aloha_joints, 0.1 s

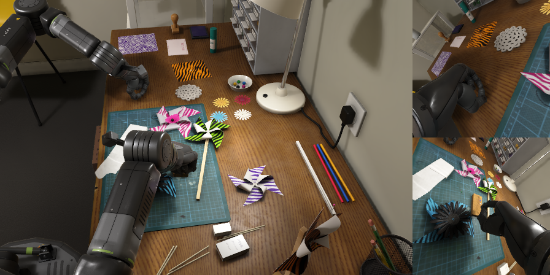R joints 111 38 -78 104 -94 66 -167, 565 -54 800, 0 0 -100, 58 82 0, 0, tips 33 78 94, 29 110 121, 5 40 64, -10 37 59, -22 38 55. L joints 140 67 -122 123 62 -90 106, 515 367 746, -1 -1 -100, -62 -78 1, 0, tips 18 -38 107, 19 -52 108, 6 -44 69, -9 -40 61, -21 -40 55. Torso joints 78. Camera 520 -628 1454, 16 72 -68, 98 -22 0
[2.452, 1.176, -2.124, 2.146, 1.086, -1.578, 1.853, 0.00, 0.018, -0.038, 0.107, 0.019, -0.052, 0.108, 0.006, -0.044, 0.069, -0.009, -0.040, 0.061, -0.021, -0.040, 0.055, 1.936, 0.670, -1.360, 1.822, -1.646, 1.147, -2.923, 0.00, 0.033, 0.078, 0.094, 0.029, 0.110, 0.121, 0.005, 0.040, 0.064, -0.010, 0.037, 0.059, -0.022, 0.038, 0.055, 0.078]

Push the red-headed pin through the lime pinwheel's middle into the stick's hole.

[2.455, 1.176, -2.121, 2.145, 1.092, -1.582, 1.848, 0.00, 0.018, -0.042, 0.105, 0.019, -0.049, 0.106, 0.006, -0.044, 0.067, -0.009, -0.040, 0.060, -0.021, -0.040, 0.053, 1.937, 0.670, -1.360, 1.822, -1.645, 1.148, -2.923, 0.00, 0.033, 0.078, 0.094, 0.029, 0.109, 0.122, 0.006, 0.041, 0.064, -0.010, 0.038, 0.059, -0.022, 0.038, 0.054, 0.078]
